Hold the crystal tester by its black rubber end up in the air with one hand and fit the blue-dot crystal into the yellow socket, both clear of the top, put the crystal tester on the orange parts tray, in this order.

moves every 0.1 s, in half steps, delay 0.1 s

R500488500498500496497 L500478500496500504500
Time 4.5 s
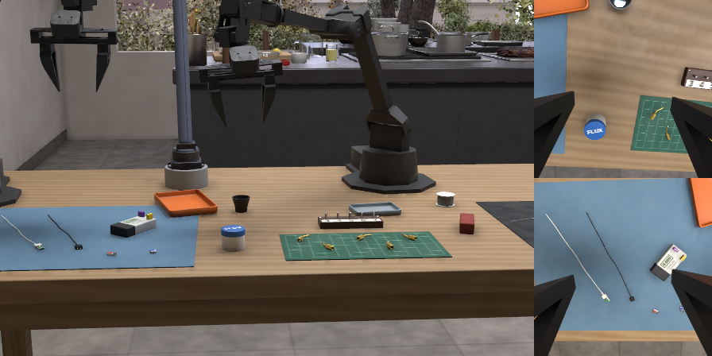C514 R415541589498600501598501517066 L488556587502600502599498516066

R505492493496500496500 L504474500495500505500
R514500482496500496491 L508464501493500505500
R528518463495500495500 L516460502493500507500
R545538443495502495490 L522458503
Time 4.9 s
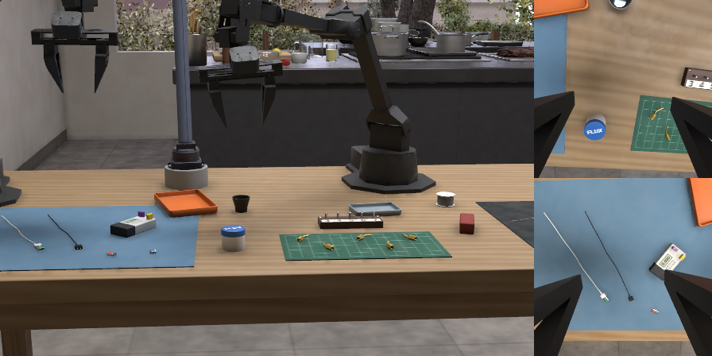C514 R417542587499600501598501518056 L488555588502600502599498516066

R559558422495502493500 L530460501
R571576408493502493491 L534464502493500505500
R578586398493500493500 L536466504
R582590397493500493497 L538464504
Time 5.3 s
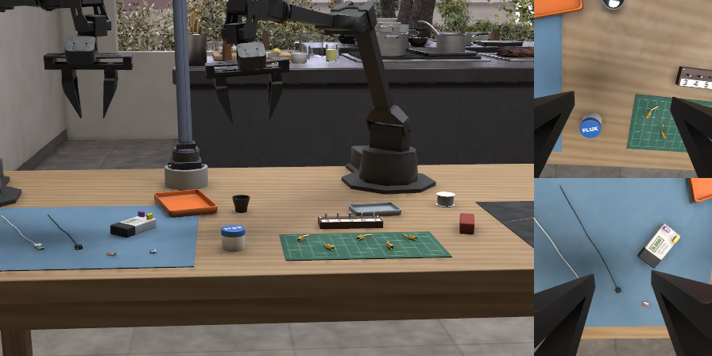C514 R426555575499600499599501517038 L492554588501600501599499516066

R584588397493498493500 L538464504
R584588397493498493500 L540464505
R584588397493498495500 L538466504
R584588397493498495500 L538466504
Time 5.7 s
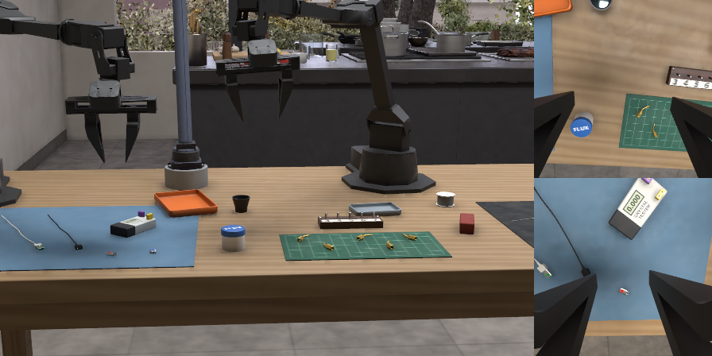C514 R439573560500600497598500518036 L497553589501600501599499516066

R580582401493498495500 L536468504
R575570408 L534468504
R559552422493498495500 L530470501
R543532441495498495500 L524470501
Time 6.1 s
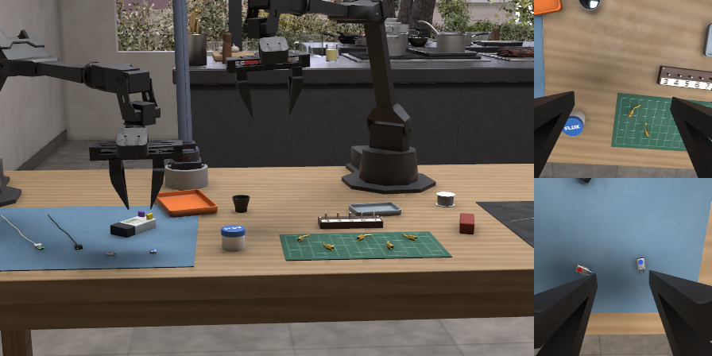C514 R451588546500600496598501520036 L501552590501600501599499516066

R529510459
hold
hold
hold
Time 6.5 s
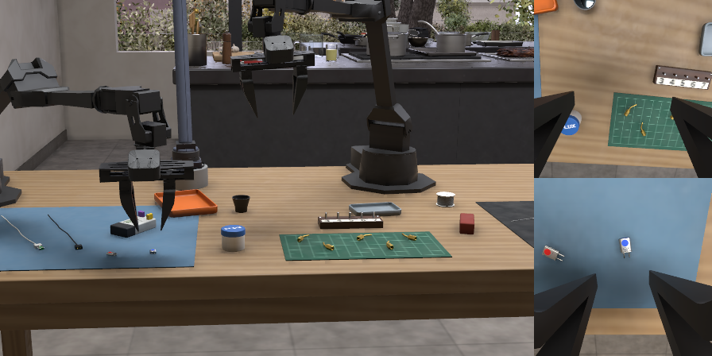C514 R454593542500600495598501520036 L502551590501600501599499516066

R505476493
R506476499495498493500
R507476507493494493494
R507484513491492493500
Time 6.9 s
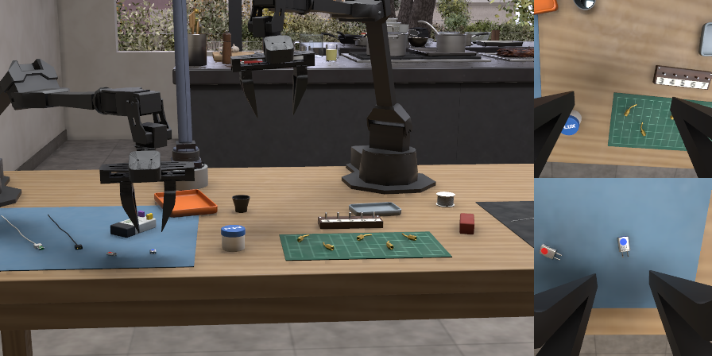C514 R454595542500600495598501520030 L502551590501600501599499516066

R510482517489488493494
R514490520489488493500
R512502518489488493497
R509510513493492495500
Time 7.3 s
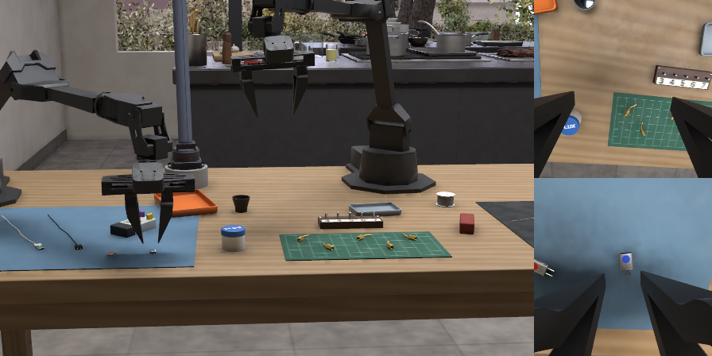C514 R454601545500600493597502525021 L502551590501600501599499516066

R507514507495494495500
R506502503
R506500501
hold
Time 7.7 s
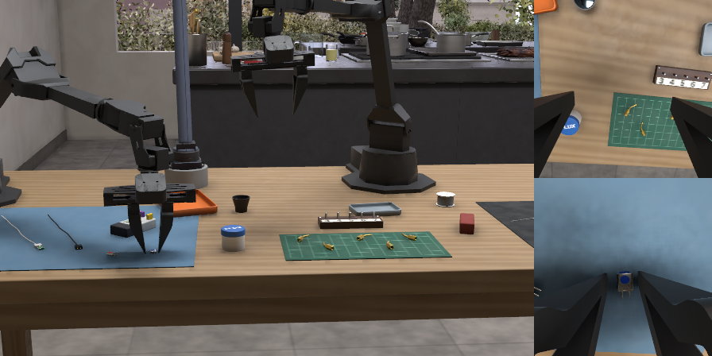C514 R454604546501600492596501527021 L502551590501600501599499516066

hold
R506500501498498500497
hold
hold
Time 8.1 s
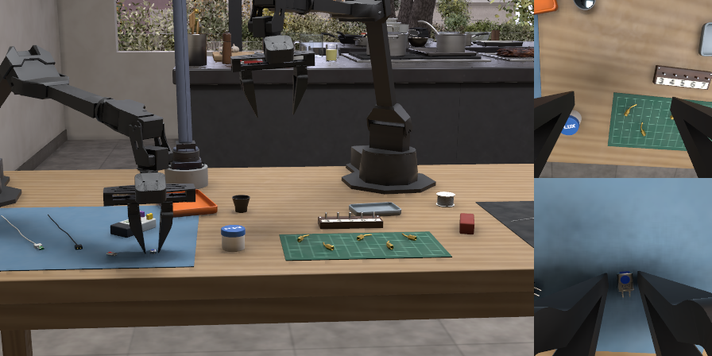C514 R454604546501600491596501527020 L502551590501600501599499516066

R506500501498498498497
hold
R506500501498498498497
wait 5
R506500501498498498497
hold
hold
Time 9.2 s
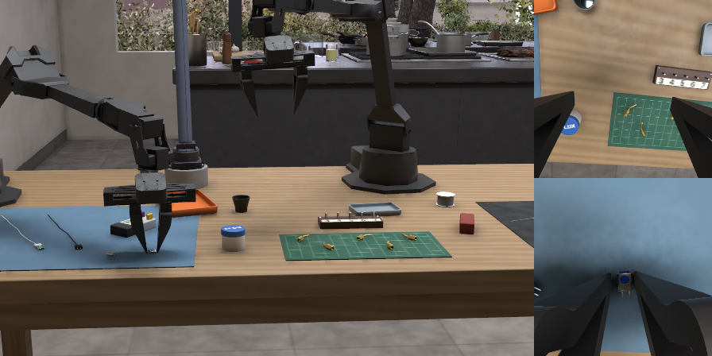C514 R454604546501600491596501527015 L502551590501600501599499516066

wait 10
R506500501498500498497
hold
R506500501498500498497
hold
R506500501498500498497
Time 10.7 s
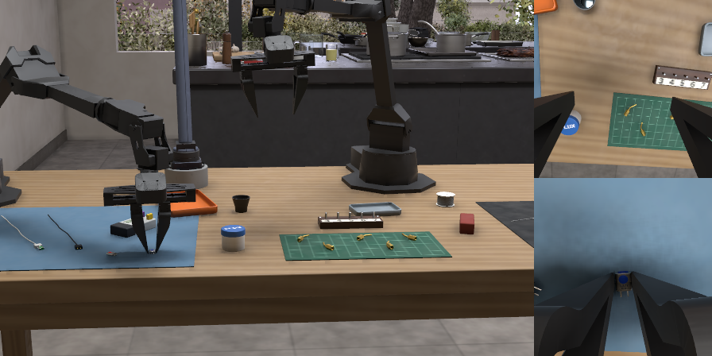C514 R454604546501600491596501527012 L502551590501600501599499516066

hold
hold
hold
R512470501497500494500 L506482497493506505500
R518442504495504491500 L505494493493514505490
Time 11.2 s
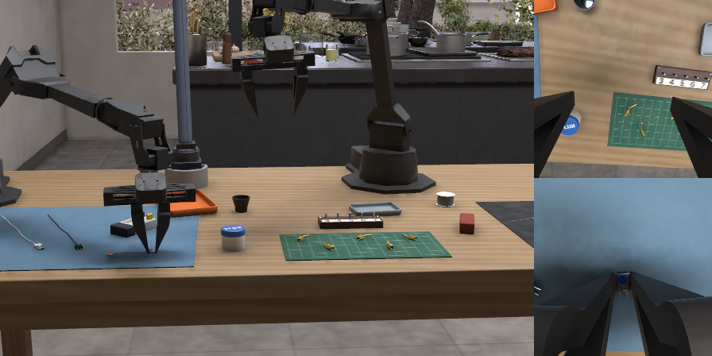C514 R454604546501600491596501527010 L502551590501600501599499515066

R520432522497516492500 L502516486491528505500
R523428547499532492500 L500534480491542505486
R532426574501552488500 L499552472489560505500
R537434599503568488500 L500564468487570505491
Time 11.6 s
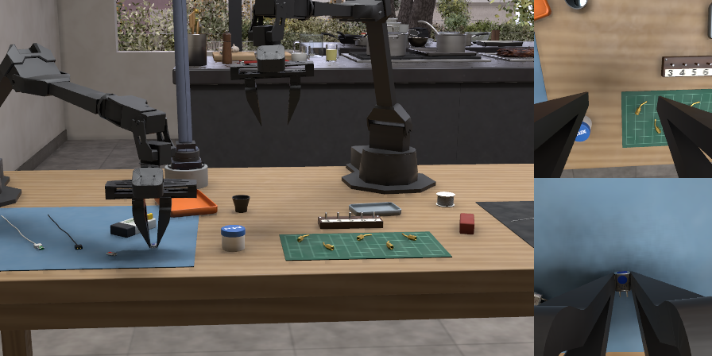C514 R455600551500600492599500510010 L501558588499600498600501492046

R541448614505580489500 L500568466487568505500
R543460618505582491500 L500564468487560505500
R536482605503572494500 L501548474490546503500
R527502584502556496500 L502532480492532503500
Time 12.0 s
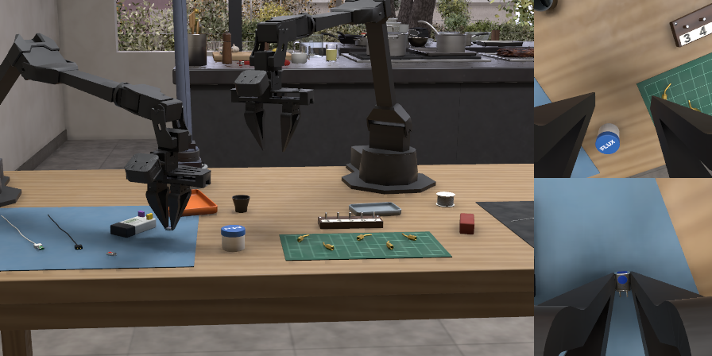C514 R460600569499600496593500464010 L501569583495600494590501456038

R518510552500536496500
R511508525501520494500 L503502492496506502497
R507502509 L503496494498502502497
R506498503498504496500
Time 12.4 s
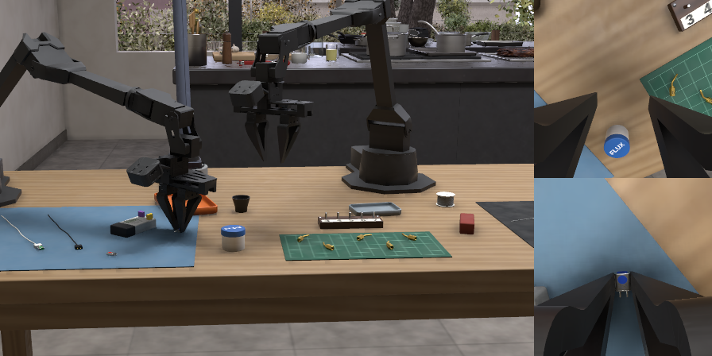C514 R462604576498600497587500450010 L501571582494600492587501450035

hold
hold
hold
hold
R506498501498500498514
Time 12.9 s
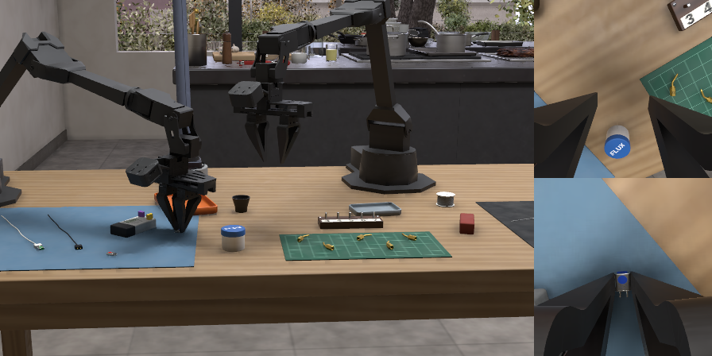C514 R462604576498600497586500450010 L501572582495600492586501449035

hold
R508498501498500496500
hold
R512484497497500494500 L502490496
R519456496495500489500 L502486496
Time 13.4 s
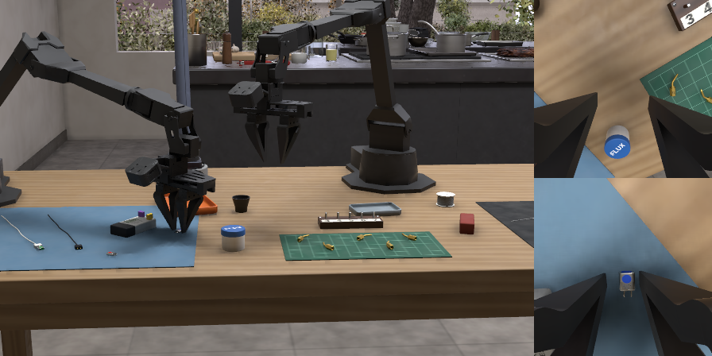C514 R461604576497600498586501449023 L501572582495600492586501449035

R519432492495498487500
R517412490
R509400491495488487504 L501488494496498504500
R497400490497474490500 L501490494496496504500
R483414488497456492509 L503494494
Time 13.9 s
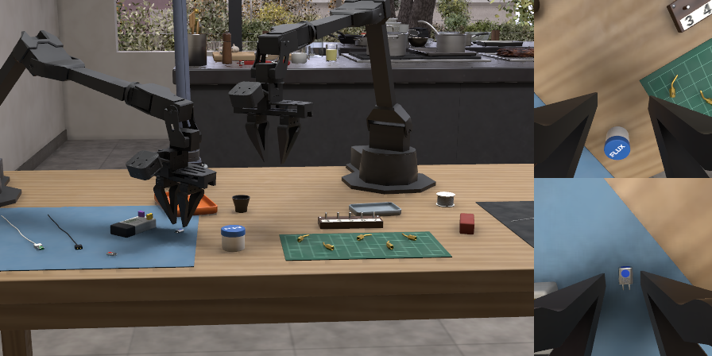C514 R462598576498600498588500453028 L501572582495600492586501449035

R472428483497436494500 L502498496498496502500
R462442481499422494508 L504498496500496502500
R460450479499410494500 L504500496500494500500
R458454479499404492508 L504504496
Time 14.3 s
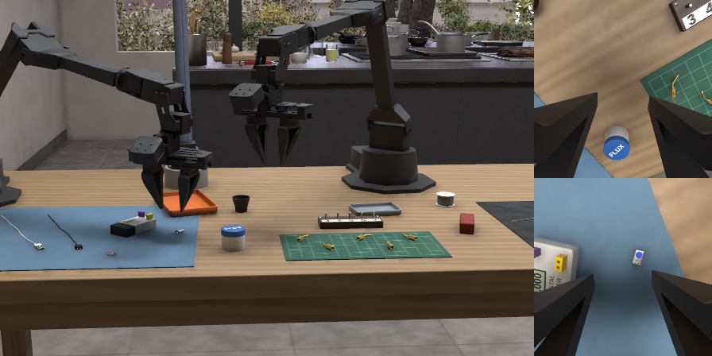C514 R457593575499600499599501490043 L501573582494600492587501451035

R456458479497402492500 L504506496
R456458481497402492508 L502506496498496500500
R456460481497402492500 L502506496498496500500
R458460481497402492505 L495504495
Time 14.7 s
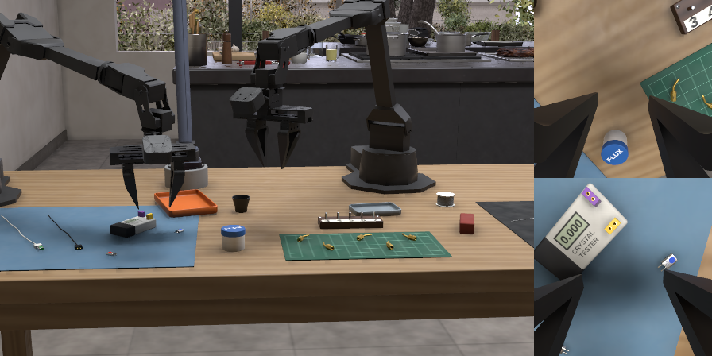C514 R449591573500600500589500547058 L501575582495600493588501452035

R462462481497402492500 L485498494498498502500
R468462484495402491500 L475494493
R476462485495402491500 L467492492496502504500
R483462488495402491500 L459490493496504504500
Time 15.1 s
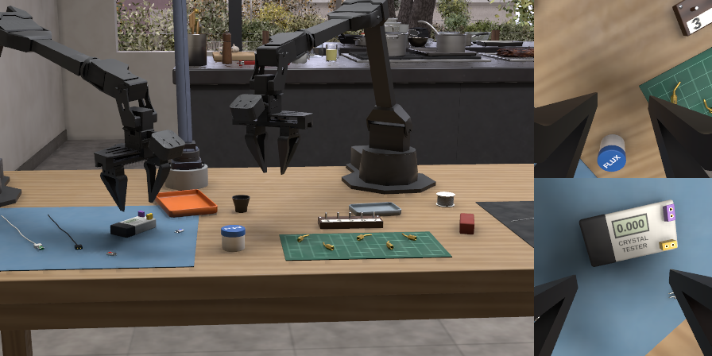C514 R443590571501600501548499588063 L500577581496600494589500454035

R487464490497402492500 L457492493
R489462491497402490500 L455494491496504502500
R489462491497402490500 L455494489
R489462491495402489500 L455494491498504502500
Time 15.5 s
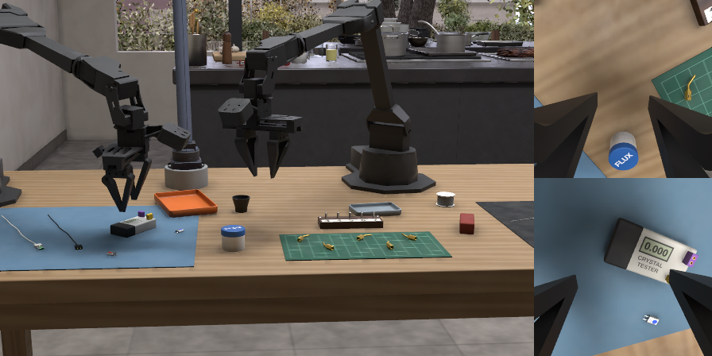C514 R440589570502600503491498600063 L495579581497600494588500452035

R489464491495402491500 L455494491
R491464491495406489500 L455492491
R491464491495414489500 L457490491496502504500
R493464491495430489500 L463488492
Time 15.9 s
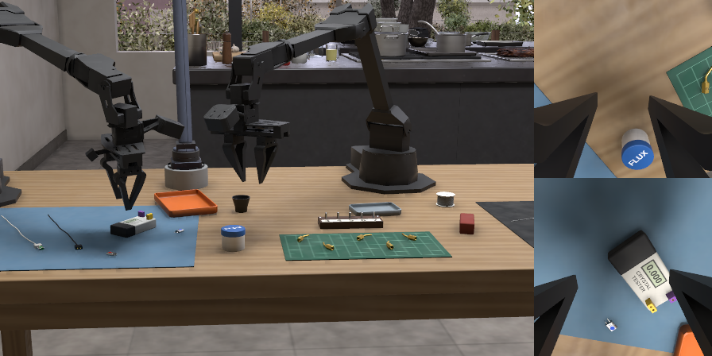C514 R438589569502600504438498578063 L489581580497600495587500451035

R495466491495450491500 L471486493
R499468494497468492500 L479484493496502504500
R499468494497484494500
hold
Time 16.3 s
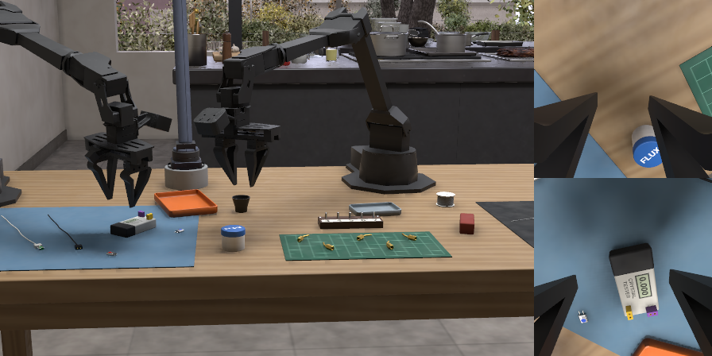C514 R437588569503600505418500557063 L486582579497600495587500450035

L486478496
hold
hold
R504476498495498493500 L488480497
R507486505493494493500
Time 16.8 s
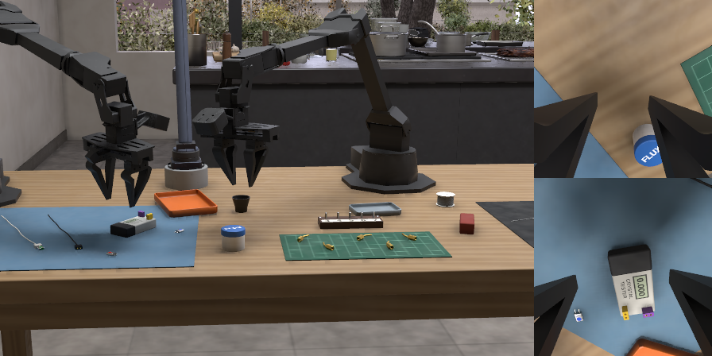C514 R437588569503600505417500556063 L486582579497600495587500450035

R507502509489490493500
R509516513487486492497
R508536517487484492500
R506550517489486495496
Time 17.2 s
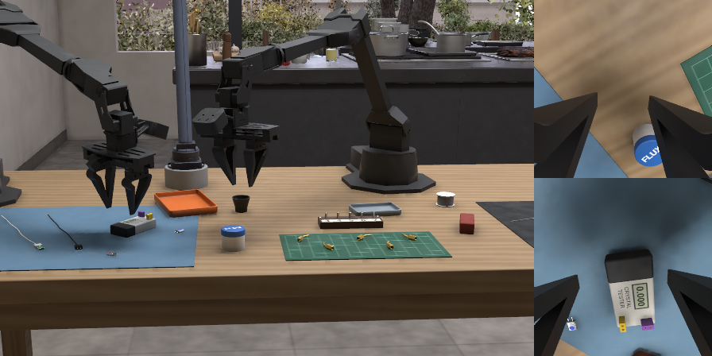C514 R437594571503600501414502551060 L486582579497600495587500450035

R505550513493488495500
R505542509494492497500
R504530504
R506518503
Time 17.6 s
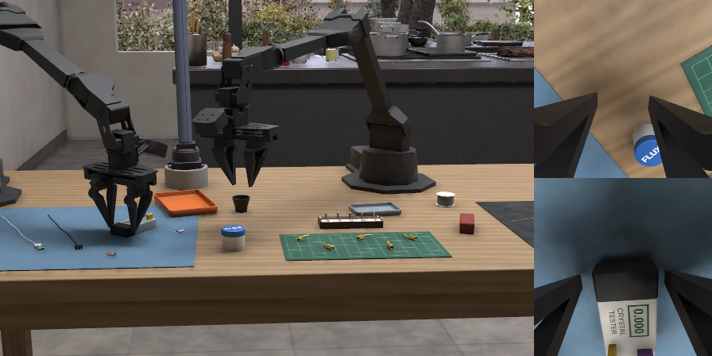C514 R437602572504600498412505548057 L486582579497600495587500450035

hold
hold
R506496503498498498497
R506496503498498498497
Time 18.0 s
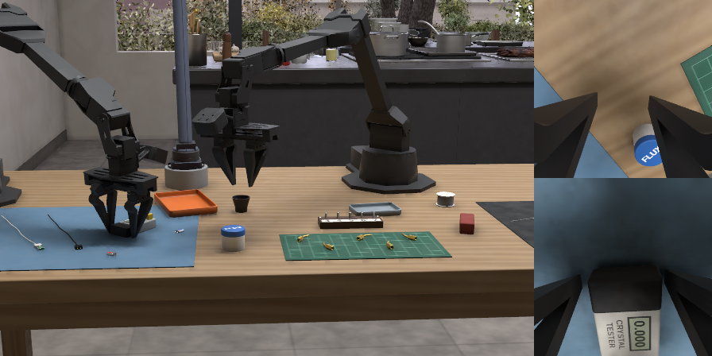C514 R437604572504600498412504547055 L486582579497600495587500450035

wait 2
R510484503499498494500
R513474506
R515472508499496492500
R515470510
R515470510
R513470506497498492500
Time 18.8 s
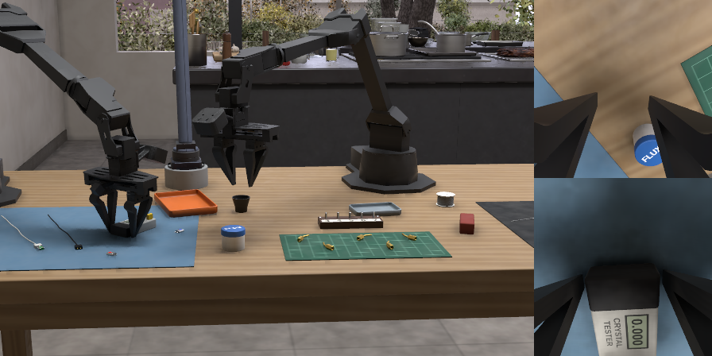C514 R437604573504600499412504547054 L486582579497600495587500450035

hold
hold
R510472501497498494460
R510472501497498494460
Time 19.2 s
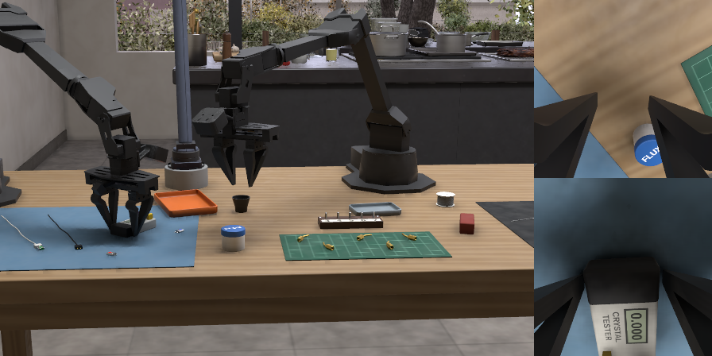C514 R438604574505600499412505546050 L486582579497600495587500450035

R510472501497498494460
R510472501497498494460
R510470499497498494490
R514460498495500491490
R519446494495500491490
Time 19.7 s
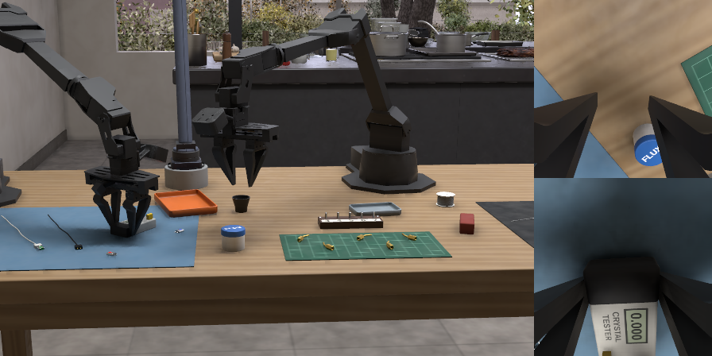C514 R438604574505600499411505546041 L486582579497600495587500450035

R517428492 L488478497
R513412491 L484478496
R497402492495500491500 L473484493
R477396489495500493500 L455492491
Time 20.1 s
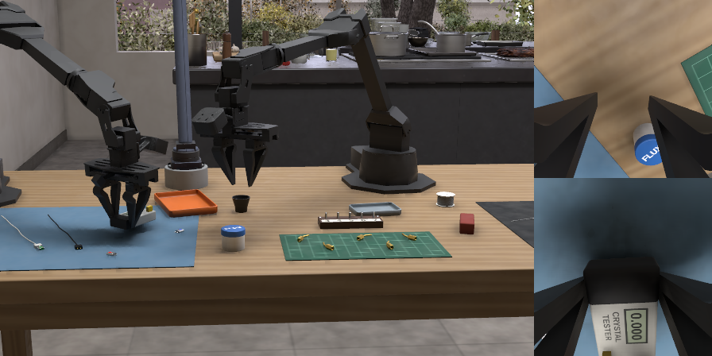C514 R437597574505600500411504546041 L485582579497600495587500450035

R451390484 L427504487
R430390480 L401512484495502505500
R416396480 L385518485
R416408480 L385518485
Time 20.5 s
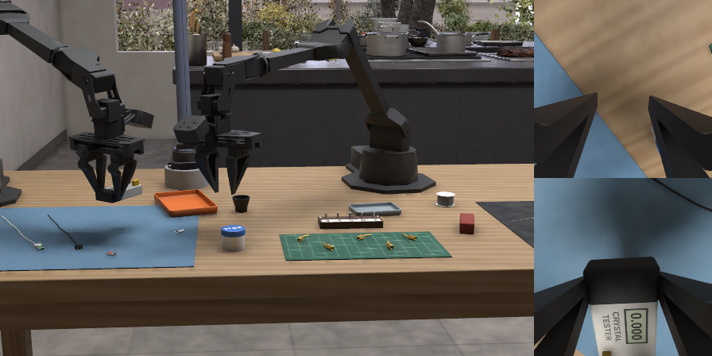C514 R428584572505600499411505546041 L474587577497600495587500450035

R431424484 L405512489
R451442490 L430502492
R472458495 L459490493
hold
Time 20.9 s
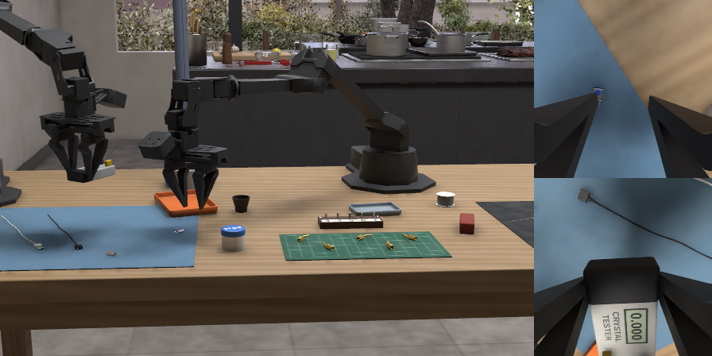C514 R419577570505600499411505546041 L462592576497600495586500450035

L485474492495500505500
hold
hold
L488486501497502506500
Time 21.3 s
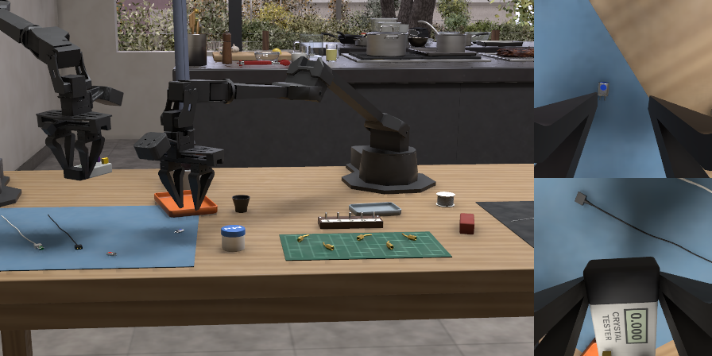C514 R418576570505600499411505546041 L461592576497600495586500450035

L485496504497506506495
L477508505495508507500
L473518507495512509492
L467520506493512511500
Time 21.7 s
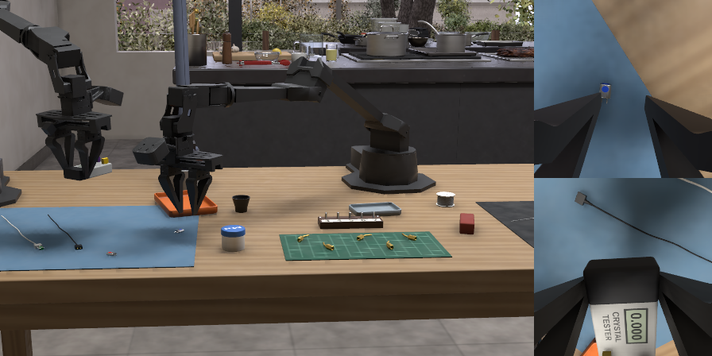C514 R418576570505600499411505546041 L460596576495600495585501447024

L467522506493512511497
L473516505
L479512504
L485506504
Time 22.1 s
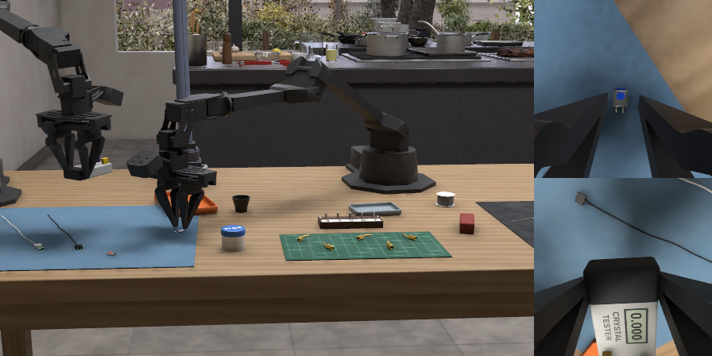C514 R418576570505600499411505546041 L457602576492599493583503444021

L490502503
hold
hold
L492478501495502505500
L490464499493500507500
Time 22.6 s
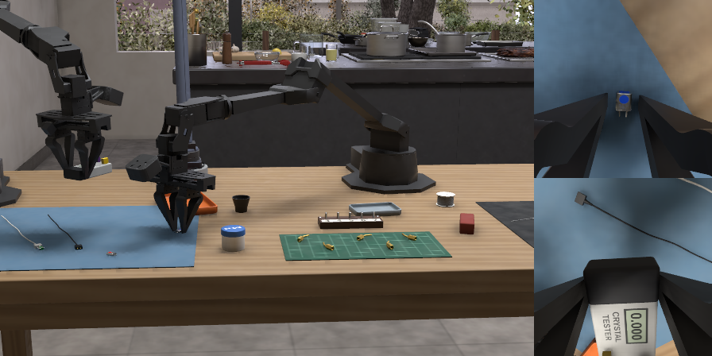C514 R418576570505600499411505546041 L456603576491599492583503444021

L492460501
hold
hold
L492462501
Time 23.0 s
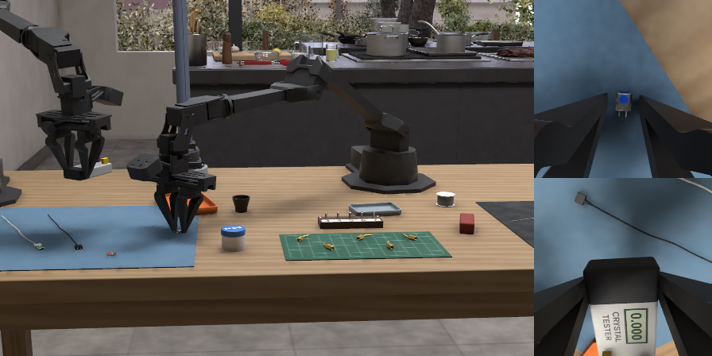C514 R418576570505600499411505546041 L456603576491599492583503444021

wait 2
L492460501495500505497
L492460501495500505495
hold
L494460499496500504500
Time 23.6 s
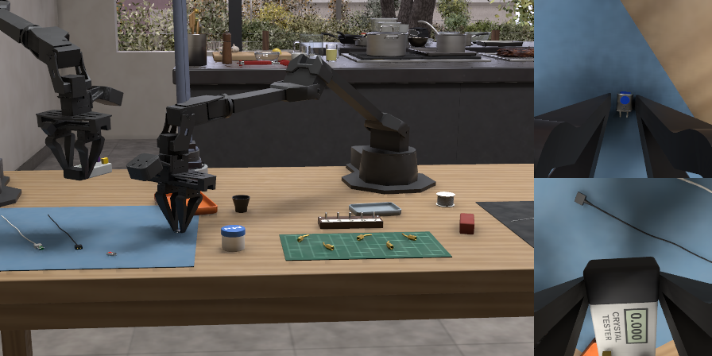C514 R418576570505600499411505546041 L456603576490599492583503444017

L494460501
L494462501
hold
hold
L492462501495500505497
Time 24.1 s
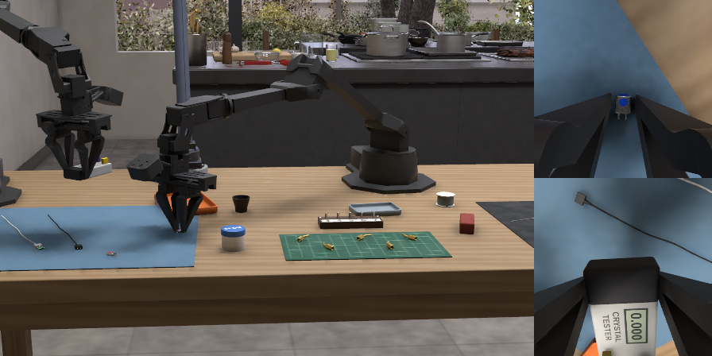C514 R418576570505600499411505546041 L457603576491599492583503444016

hold
L492462499496500504497
hold
L492462497496500504497
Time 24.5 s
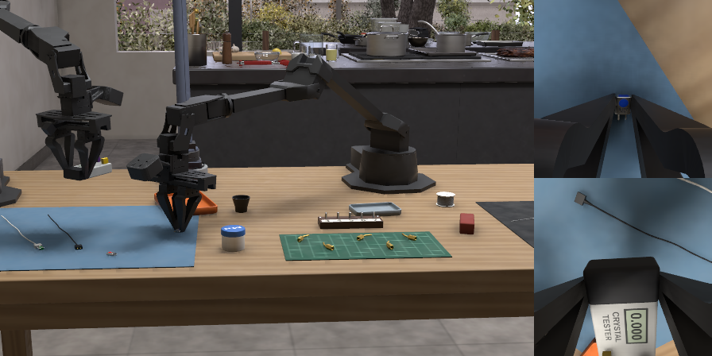C514 R418576570505600499411505546041 L457603577492599492583502444011

hold
L489462495493500507500
hold
hold
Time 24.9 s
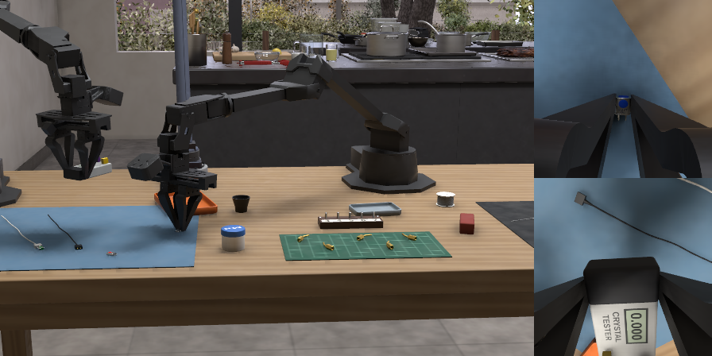C514 R418576570505600499411505546041 L457603577492599492583502444010

L490462497
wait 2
L487444494493500507500
R502476496 L485428492491498509500
R509474495495500493500 L487410488492496513500
R517472494495500491500 L489400487494492515500
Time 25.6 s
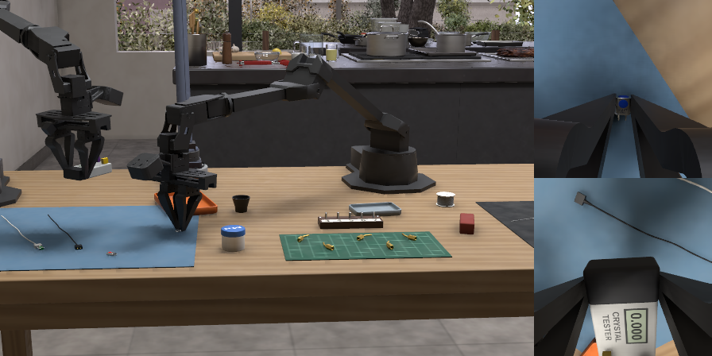C514 R418576570505600499411505546041 L457601577492599492583502444010

R523476491493500491500 L495390487501480524500
R531478490491498491500 L500384484508468531500
R540478488489498489500 L507382479519450543500
R548476489487498486500 L512388479530436550500
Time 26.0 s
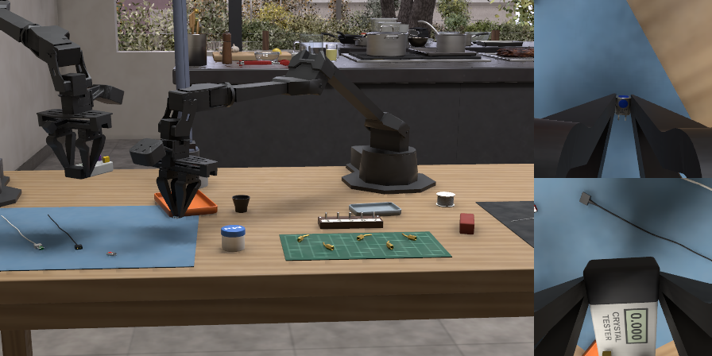C514 R420576570507600497411507546041 L456593577484599495588512454010

R552472488486498484500 L514390480542424555500
R556470486484496484500 L512388479548422556500
R556470484484496484500 L512388483556422553500
R558468485484496482500 L512386485563426550500
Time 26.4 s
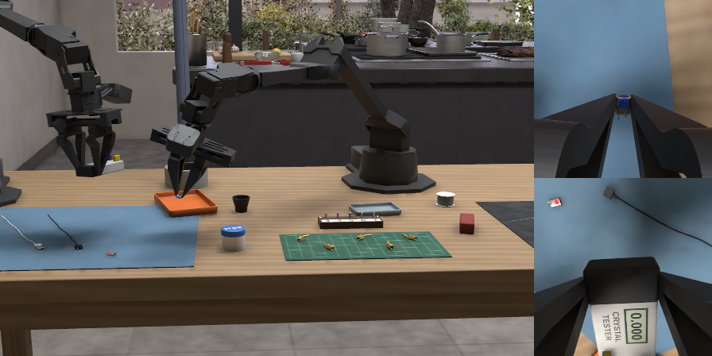C514 R426574568512599491411515544041 L458583575459591509591541499010

R558468485484496482500 L512384487571432547500
R558466485484496482500 L512384487575436545500
R558466487482496482500 L512390485582442544500
R558466487482496482500 L512398483584448542500
